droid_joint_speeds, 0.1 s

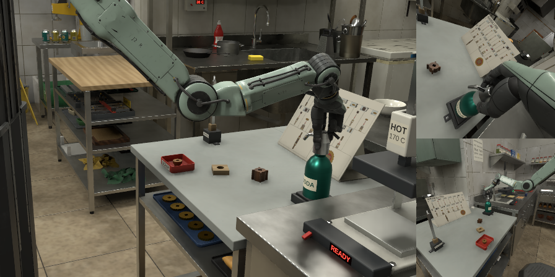R joints -8 38 70 26 -81 -44, 747 197 206, 0 0 -100, 58 81 0, 37, tips 19 27 148, 31 83 150, 8 85 150, -13 48 76. Torso joints 753. Base. Camera 256 -1158 663, 11 94 -31, 99 -10 4

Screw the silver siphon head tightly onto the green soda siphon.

[-0.14, -0.23, 0.39, -0.55, 0.23, 1.04, 0.80, 0.000, 0.000, 0.000, 0.000, 0.000, 0.000, 0.000, 0.000, 0.000, 0.000, 0.000, 0.000, 0.000, 0.000, 0.000, 0.00]
